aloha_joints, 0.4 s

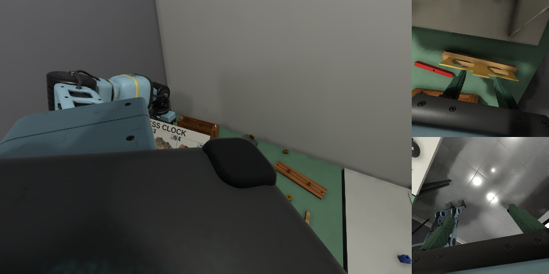R joints 16 116 10 99 118 -98 13, 350 -508 434, 0 0 -100, 0 -100 0, 110. L joints 104 115 -113 80 -86 68 5, 125 756 97, 0 0 -100, -65 76 0, 56. Torso joints 491. Base. Head 70 40. Camera 77 80 624, 26 72 -64, 94 -34 0
[1.816, 2.002, -1.974, 1.391, -1.495, 1.179, 0.082, 0.51, 0.288, 2.027, 0.183, 1.726, 2.060, -1.706, 0.224, 1.00, 0.491, 0.000, 0.000, 0.000, 1.220, 0.700]

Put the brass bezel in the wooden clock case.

[1.818, 1.993, -1.998, 1.381, -1.487, 1.156, 0.078, 0.51, 0.287, 2.028, 0.183, 1.726, 2.060, -1.705, 0.224, 1.00, 0.491, 0.000, 0.000, 0.000, 1.220, 0.700]
